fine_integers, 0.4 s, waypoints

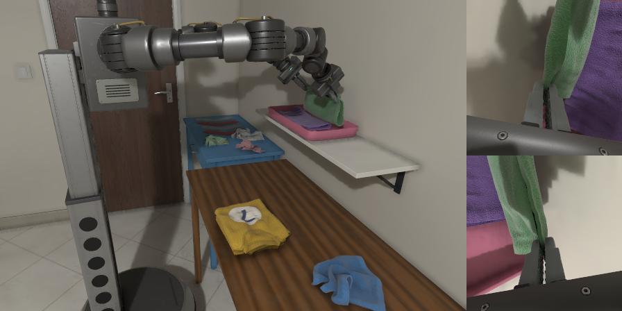R 800 -267 475, 70 21 -69, 71 -5 71, 5. L 816 -45 477, 66 -31 -68, -71 5 -71, 5. Base. Camera 27 -1169 699, 35 86 -38, 93 -37 1
79994,-26658,47454,17855,18532,9698,504,81628,-4498,47651,-16686,20045,-10201,534,0,0,0

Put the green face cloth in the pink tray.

78711,-26397,43045,18161,18608,9477,504,80407,-4476,43209,-16906,20220,-9990,448,0,0,2
